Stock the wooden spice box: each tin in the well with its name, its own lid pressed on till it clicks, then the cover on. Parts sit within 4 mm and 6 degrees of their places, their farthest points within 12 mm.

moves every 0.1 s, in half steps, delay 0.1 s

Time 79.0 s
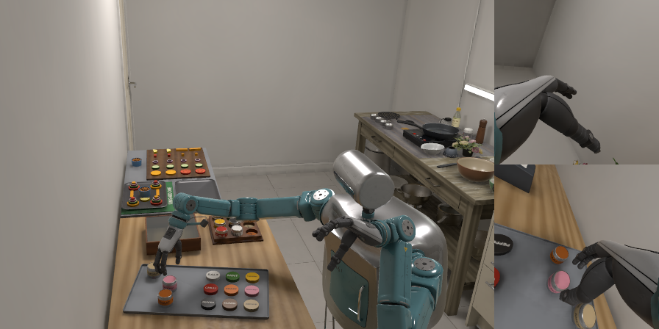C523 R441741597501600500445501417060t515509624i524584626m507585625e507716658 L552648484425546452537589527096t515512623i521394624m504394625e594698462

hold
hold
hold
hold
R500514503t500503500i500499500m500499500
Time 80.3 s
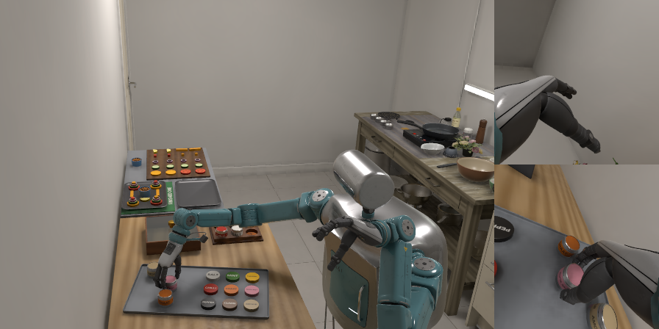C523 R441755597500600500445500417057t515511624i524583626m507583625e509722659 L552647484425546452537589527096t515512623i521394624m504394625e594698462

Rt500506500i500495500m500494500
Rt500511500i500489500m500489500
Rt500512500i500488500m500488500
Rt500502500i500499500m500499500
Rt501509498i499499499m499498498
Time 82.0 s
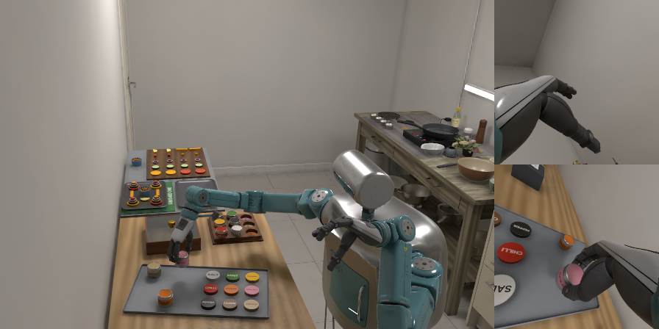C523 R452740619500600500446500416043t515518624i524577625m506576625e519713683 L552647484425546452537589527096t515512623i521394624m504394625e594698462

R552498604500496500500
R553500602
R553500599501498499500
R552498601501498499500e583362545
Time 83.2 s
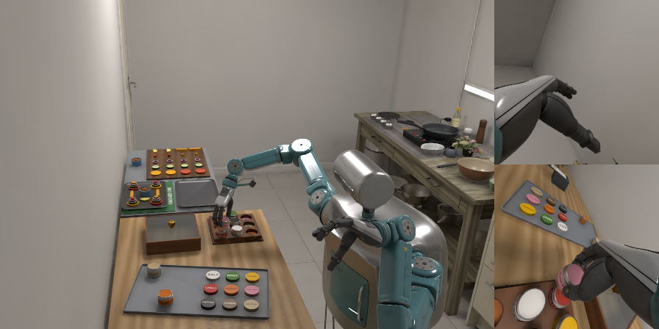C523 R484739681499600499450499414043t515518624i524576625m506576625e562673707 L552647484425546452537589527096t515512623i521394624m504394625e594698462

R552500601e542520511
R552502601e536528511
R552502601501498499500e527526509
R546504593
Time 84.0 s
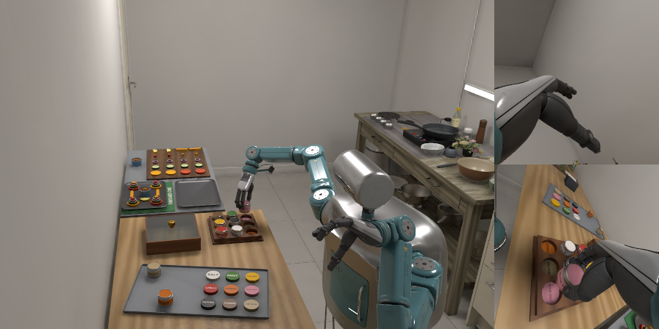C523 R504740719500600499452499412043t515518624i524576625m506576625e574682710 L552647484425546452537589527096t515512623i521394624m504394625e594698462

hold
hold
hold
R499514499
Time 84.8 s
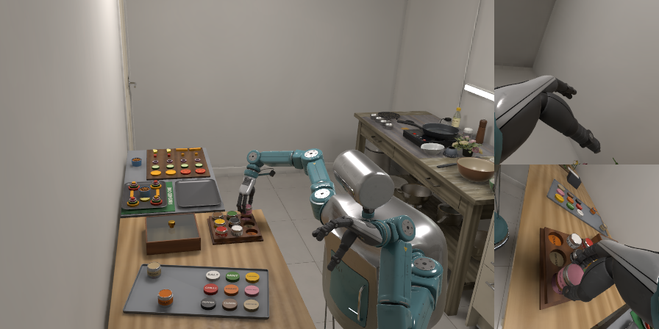C523 R505748722500600500452500412043t515518624i524576625m506576625e573686711 L552648484425546452537589527096t515512623i521394624m504394625e594698462

R500528500
R500524500
R500520500
hold
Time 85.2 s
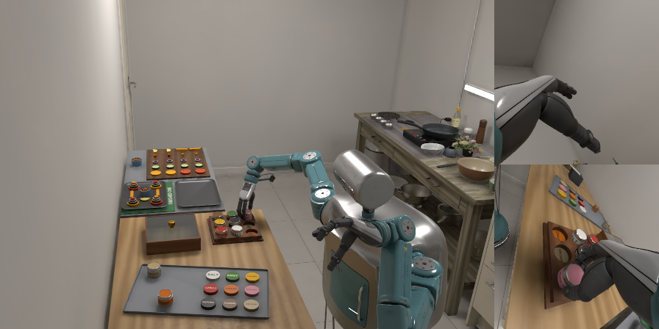C523 R505753722500600500452500412043t515518624i524576625m506576625e572688711 L552647484425546452537589527096t515512623i521394624m504394625e594698462

hold
R500500500
hold
Rt500514498i499492499m501492498
Rt500505500i500497500m500497500
Rt500499500i500501500m500501500
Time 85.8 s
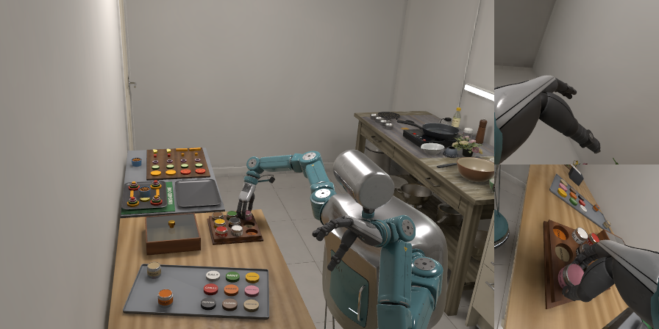C523 R505754722500600500452500412043t515518624i524576625m506576625e572688711 L552647484425546452537589527096t515512623i521394624m504394625e594698462

Ri500502500m499502500
Rt500499500i500502500m500502500
Rt500498500i500503500m500502500
Rt500495500i500504500m500504500
hold
Rt501497500
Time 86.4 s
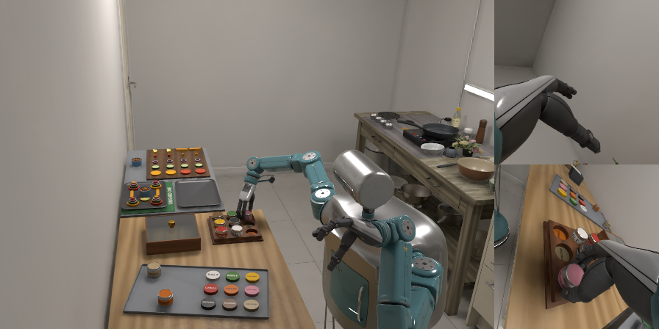C523 R505754722500600500452500412052t514513624i524581626m506580626e572688711 L552648484425546452537589527096t515512623i521394624m504394625e594698462

hold
R500496500t501498500i500502500m500502500
R500480500m501503500
R500460500t500498500
R497434497
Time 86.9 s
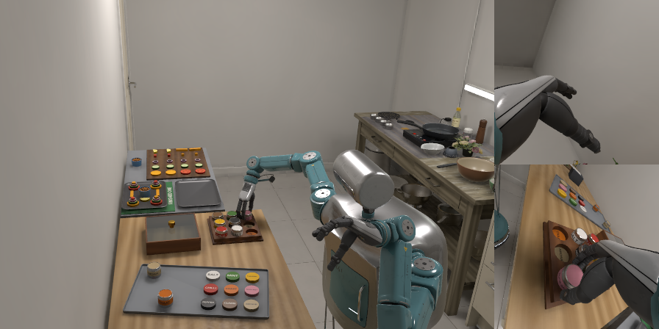C523 R505751722500600500452500412058t515510624i524583626m506584625e573687711 L552647484425546452537589527096t515512623i521394624m504394625e594698462

R492416488
R473428462500502500500
R451454434500506500500
R437478418500508500500e477482495
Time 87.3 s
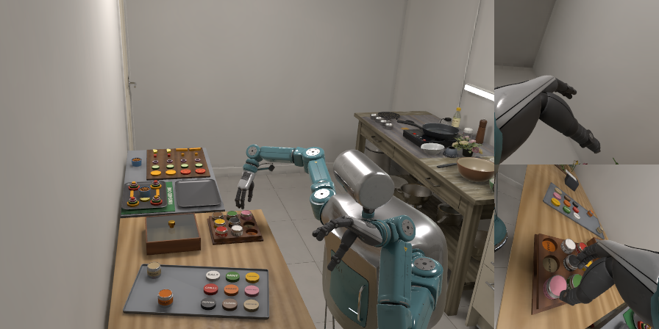C523 R503738719500600500452500412060t515510624i524584626m507585625e574683711 L552647484425546452537589527096t515512623i521394624m504394625e594698462

R432490414500508500500
R433498413500508500500
R433500413499508501500
R433500413499508501500
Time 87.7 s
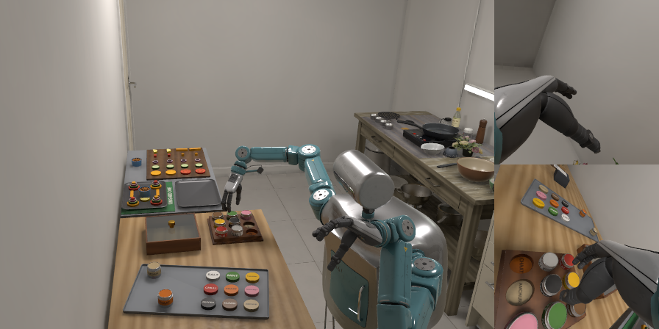C523 R487734699501600501446501416060t515510624i524584626m507585625e565680709 L552647484425546452537589527096t515512623i521394624m504394625e594698462

R432500411499508501500
R433500413499508501500
R433500413499508501500
R433500413500508500500
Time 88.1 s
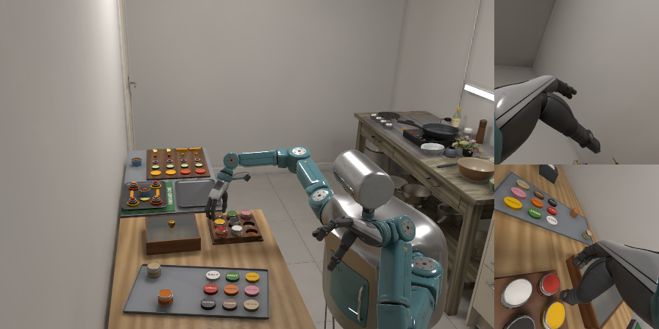C523 R475735682500600500442500419060t515510624i524584626m507585625e556682708 L552647484425546452537589527096t515512623i521394624m504394625e594698462

R433500413500510500500
R433500413499510501500
R433500413499508501500
R433500413500508500500
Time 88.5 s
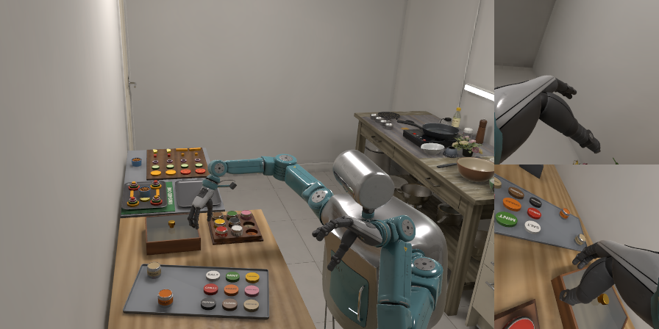C523 R460735664501600500437501423060t515510624i524584626m507585625e541690703 L552647484425546452537589527096t515512623i521394624m504394625e594698462

R432500414501508501500
R432500414500508503500
R433500413500508503500
R433500413500508500500
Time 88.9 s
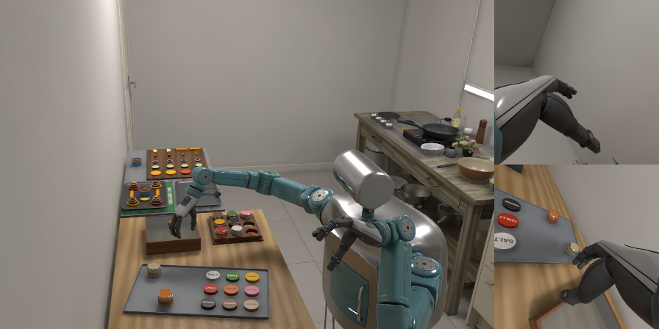C523 R444735643500600500432500427060t515510624i524584626m507585625e520705687 L552647484425546452537589527096t515512623i521394624m504394625e594698462

R433502413500508500500
R435508414501508501500
R439518418500508503500
R450530436500506503500
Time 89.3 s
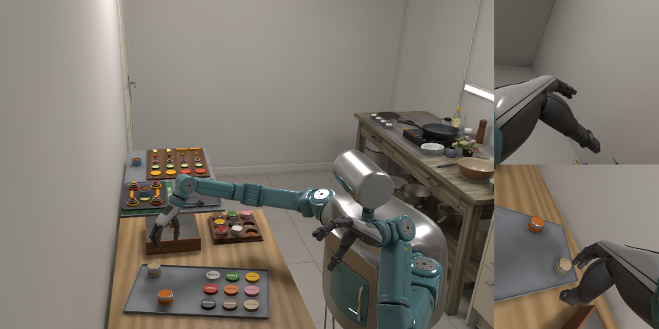C523 R432735627501600500428501431060t515510624i524584626m507585625e510707671 L552647484425546452537589527096t515512623i521394624m504394625e594698462

R462540455500504503500
R479540476
R491532489500502500500
R497518497
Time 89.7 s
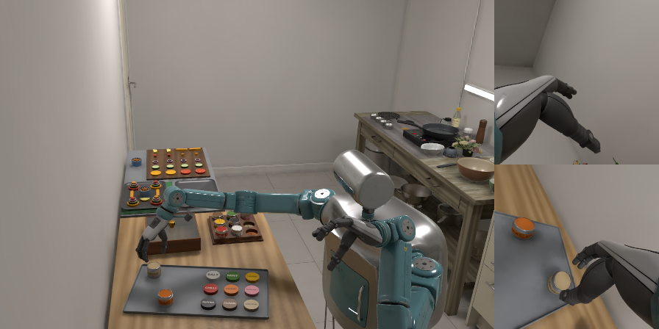C523 R424742616500600500426500433060t515510624i524584626m507585625e505709659 L552648484425546452537589527096t515512623i521394624m504394625e594698462

hold
hold
hold
R500514503t500501500i500499500m500498500
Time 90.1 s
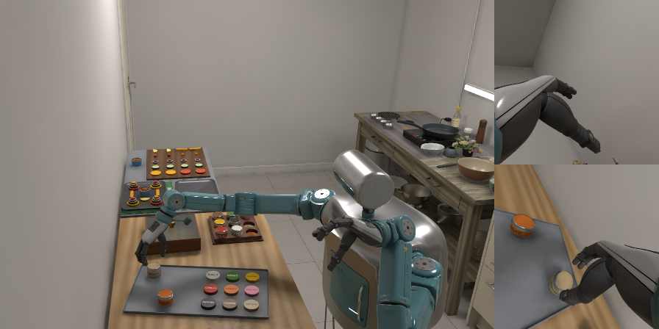C523 R423745616501600500425500433060t515510624i524584626m507585625e505709658 L552647484425546452537589527096t515512623i521394624m504394625e594698462

R500528503500500503500
R499538501e505512510
R500542500500500500500
R500534500
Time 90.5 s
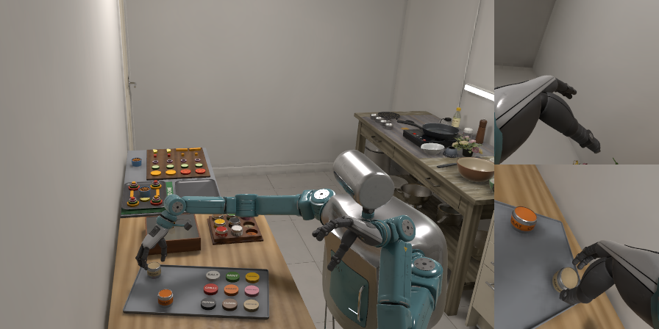C523 R423751616499600500425500434058t515510624i524583626m507583626e506711660 L552648484425546452537589527096t515512623i521394624m504394625e594698462

R501524499
R500512500
hold
hold
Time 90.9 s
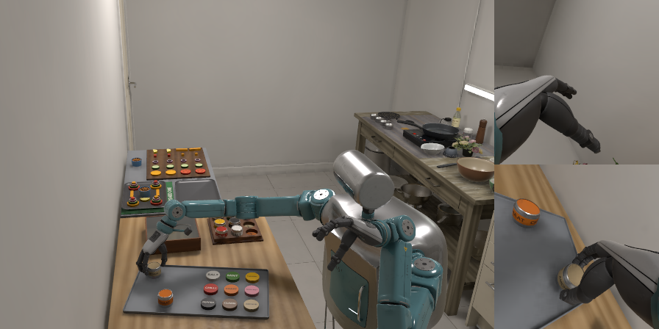C523 R423755616500600500425500433058t515510624i524583626m507583626e506713659 L552647484425546452537589527096t515512623i521394624m504394625e594698462

R500500500t500503500i500497500m500497500
Rt500508500i500492500m500491500
Rt500512500i500488500m500488500
Rt500511500i500489500m500493500
Rt500499500i500499500m500499500
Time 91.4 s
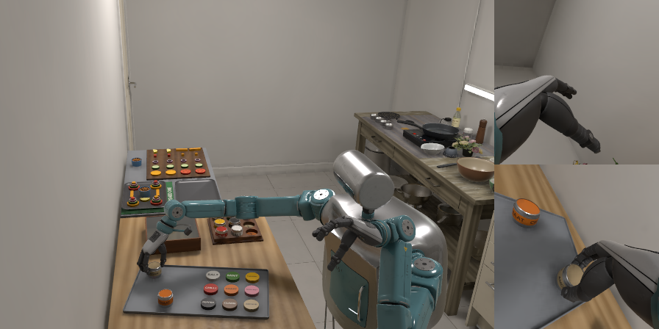C523 R423755616500600500425500433044t515516625i524575626m507575626e506713659 L552647484425546452537589527096t515512623i521394624m504394625e594698462

Rt500508499i499498499m499497498
Rt501516497i499494498m499493497
Rt502521496i499491498m499490497
R501496501
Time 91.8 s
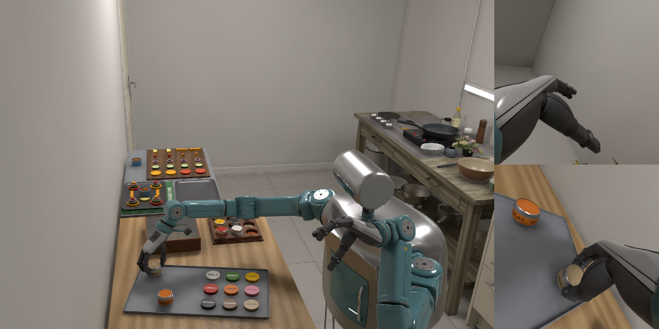C523 R423755616500600500425500433043t515517624i524575625m506575625e506713659 L552648484425546452537589527096t515512623i521394624m504394625e594698462

R503480503t501521496i499489498m500489497
R507460507
R521440522500498500500
R540432542500494500500
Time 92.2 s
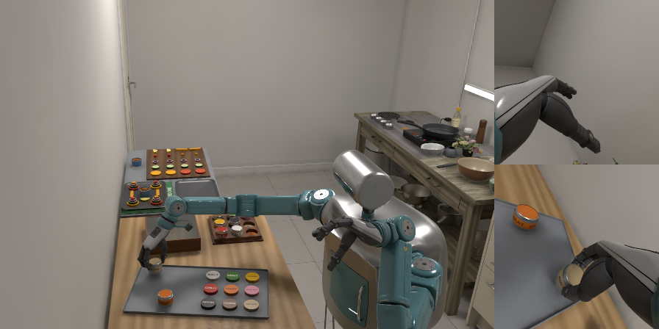C523 R425748618500600500426500433043t515517624i524575625m506575625e507711663 L552648484425546452537589527096t515512623i521394624m504394625e594698462

R555440561500492500500
R569456573500492500500
R575474578499492499500
R578486581500490497500
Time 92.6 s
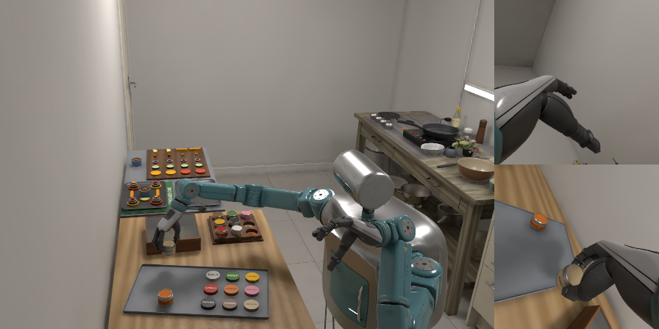C523 R437738631499600500429499430043t515517624i524575625m506575625e513709676 L552648484425546452537589527096t515512623i521394624m504394625e594698462

R576494583500490497500
R576496583499490499500
R579498582499490499500
R579500582500490500500
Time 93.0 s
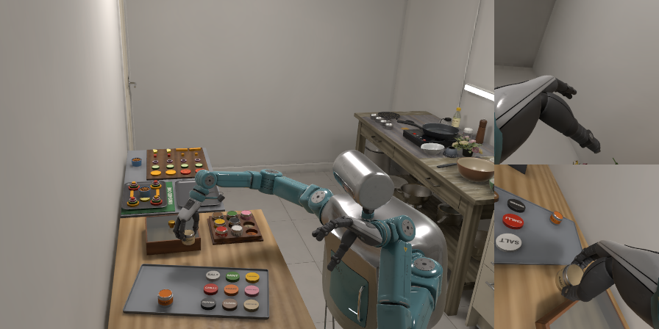C523 R453737648499600500434499425043t515517624i524575625m506575625e529702695 L552648484425546452537589527096t515512623i521394624m504394625e594698462

R576500583501492499500e589418545
R576500583500492497500e582432531
R576500583499490499500e583446524
R576500583500490500500
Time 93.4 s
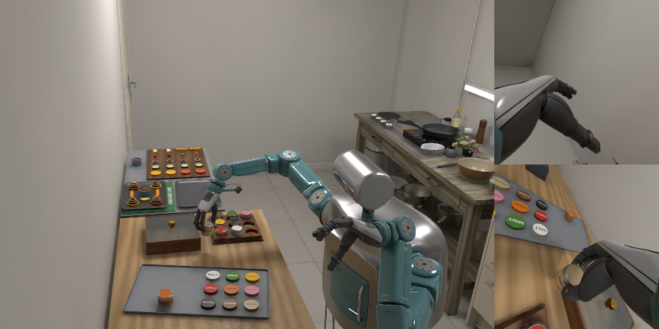C523 R469737665500600500439500421043t515517624i524575625m506575625e548685705 L552648484425546452537589527096t515512623i521394624m504394625e594698462

R576500583500492500500
R576500583500492497500
R576500583500490497500
R576502583501490499500
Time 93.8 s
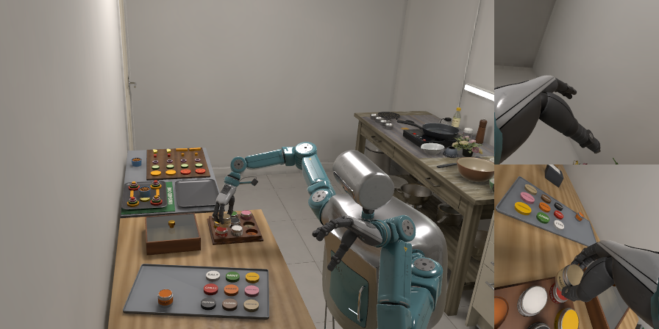C523 R488737685499600500445499416043t515517624i524575625m506575625e568677709 L552647484425546452537589527096t515512623i521394624m504394625e594698462

R575504581501490499500
R573506577501492499500
R563508568501492499500
R552510555500494500500
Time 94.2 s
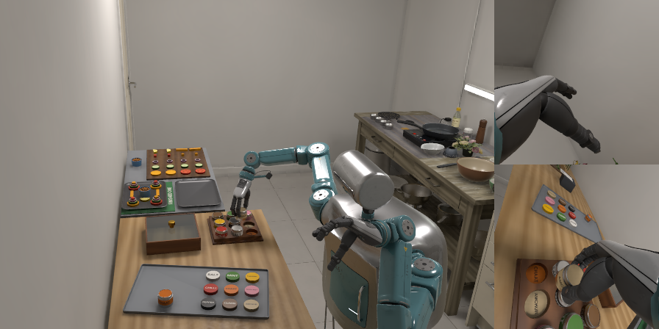C523 R503738701499600500450500413043t515517624i524575625m506575625e580678709 L552647484425546452537589527096t515512623i521394624m504394625e594698462

R536514538500496500500
R521516524501498499500
R509510511
hold
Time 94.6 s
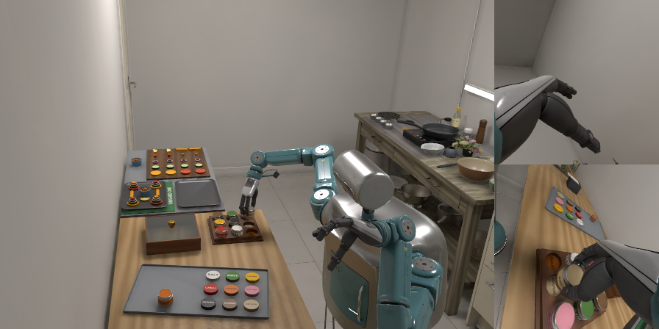C523 R508741706499600500452500412043t515517624i524575625m506575625e583679710 L552648484425546452537589527096t515512623i521394624m504394625e594698462

R500500500
hold
R500502500
R500516500
R500530500
R499538499
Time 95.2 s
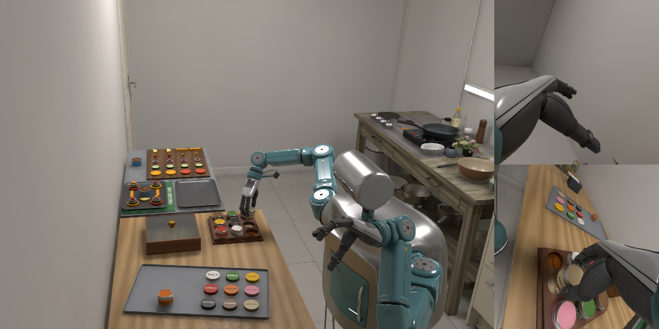C523 R509742707500600500452500412043t515517624i524575625m506575625e583680710 L552647484425546452537589527096t515512623i521394624m504394625e594698462

R501538499500498500500
R501534499
R500528500e490502502
R499522501
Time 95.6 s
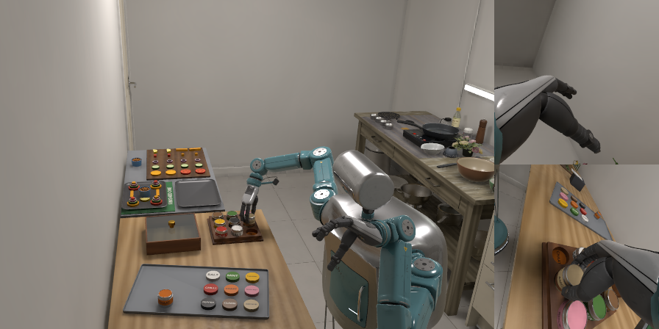C523 R509750706500600500453500412043t515517624i524575625m506575625e582683710 L552647484425546452537589527096t515512623i521394624m504394625e594698462

R500520500
Ri498490498m500490498
R500504500
hold
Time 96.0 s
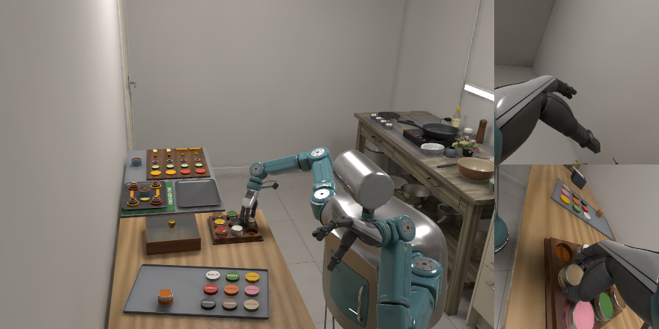C523 R508754706500600500453500412043t515517624i524575625m506575625e581683711 L552648484425546452537589527096t515512623i521394624m504394625e594698462

hold
Rt501511498i499495499m500495499
Rt501500500i501500500m500499500
Rt500499500i500501500m500501500
Rt500499500i500502500m500502500
Rt500498500i500502500m500502500
Rt500498500i500503500m500503500
Rt500495500i500505500m500505500
Rt500497500i500504500
hold
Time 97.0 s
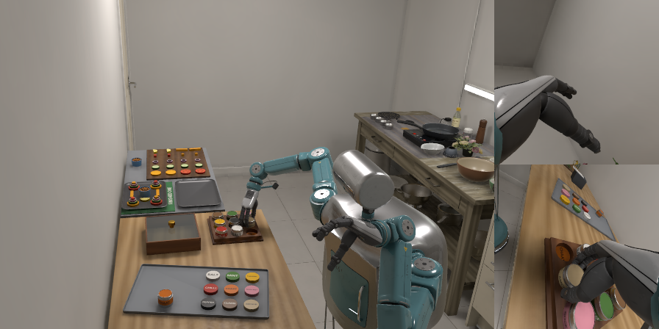C523 R509754706500600500453500412051t515513624i524579625m506579626e581683711 L552647484425546452537589527096t515512623i521394624m504394625e594698462

hold
R500490500t500498500i500503500m500503500
R500470500
R500444497
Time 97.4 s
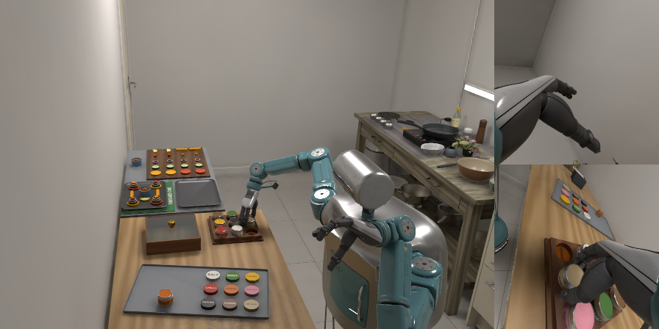C523 R508754706500600500453500412056t515511624i524582625m506582626e581683711 L552647484425546452537589527096t515512623i521394624m504394625e594698462

R497420494
R486420474
R469442439
R456468414499500499500
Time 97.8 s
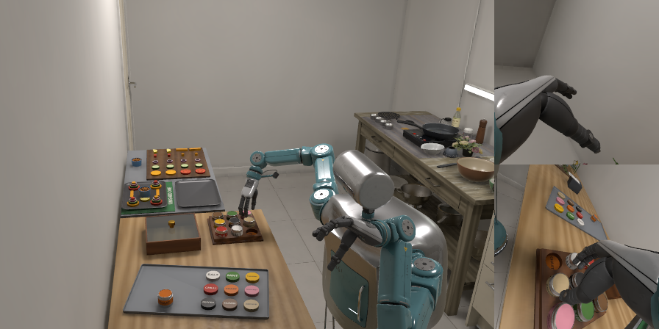C523 R507739704500600501453500412060t515509624i524584625m506584626e583678709 L552647484425546452537589527096t515512623i521394624m504394625e594698462

R451486405
R450494403
R448498402e449492497
R448500402
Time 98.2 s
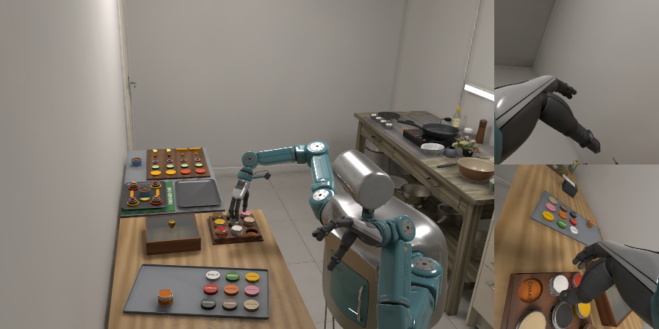C523 R496734683500600500453501412060t515509624i524584625m506584626e572675709 L552647484425546452537589527096t515512623i521394624m504394625e594698462

R450502401
R448500402
R448500402
R450500403
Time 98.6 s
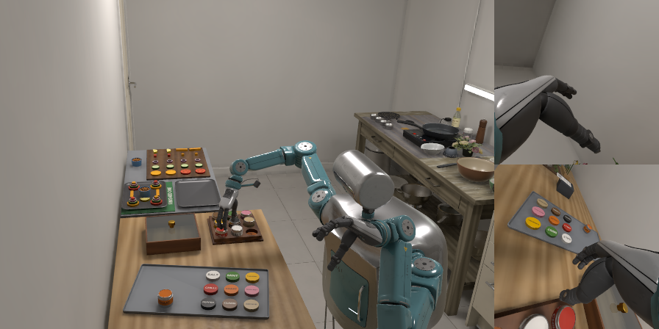C523 R487735664501600500453501412060t515509624i524584625m506584626e562676708 L552647484425546452537589527096t515512623i521394624m504394625e594698462

R451500402
R448500402
R448500402
R448500402
